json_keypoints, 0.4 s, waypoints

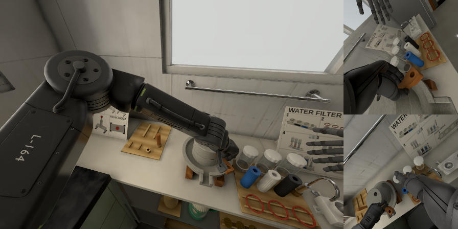R 361 -330 319, 29 87 -39, 44 -49 -75, 40, tips 58 73 72, 29 120 81, 5 132 82, -19 124 78, -41 102 71. L 411 -162 164, 16 5 -99, -32 95 -1, 15, tips 14 -23 105, 20 -51 105, 5 -51 104, -8 -36 47, -18 -35 42. Base. Camera 139 6 547, 82 7 -57, 8 -100 0
{"right": {"points": [325.6, -434.4, 366.6, 347.4, -315.1, 341.8, 374.2, -344.6, 296.6], "thumb": [58.1, 73.5, 72.4], "index": [28.6, 120.5, 81.2], "middle": [4.8, 132.0, 82.0], "ring": [-19.5, 124.5, 78.2], "little": [-40.7, 102.2, 71.4]}, "left": {"points": [391.5, -167.1, 282.3, 405.6, -145.3, 163.9, 416.6, -178.1, 164.2], "thumb": [13.6, -23.5, 104.8], "index": [19.6, -50.7, 104.7], "middle": [5.0, -50.5, 104.5], "ring": [-8.2, -36.0, 46.6], "little": [-18.3, -35.1, 42.5]}, "base": [0.0, 0.0, 0.000]}

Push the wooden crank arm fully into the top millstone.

{"right": {"points": [326.0, -435.0, 366.2, 347.9, -315.8, 341.4, 374.6, -345.2, 296.3], "index": [28.9, 122.2, 78.7], "middle": [4.8, 132.1, 81.8], "ring": [-19.5, 124.7, 78.1], "little": [-41.1, 103.7, 68.4]}, "left": {"points": [425.3, -203.5, 283.5, 430.5, -187.7, 164.2, 443.8, -202.6, 164.5], "thumb": [11.9, -36.5, 101.4], "index": [19.4, -49.2, 104.4], "middle": [5.7, -49.3, 104.2], "ring": [-8.2, -36.1, 46.4], "little": [-18.1, -35.1, 42.5]}, "base": [0.1, -0.1, 0.000]}
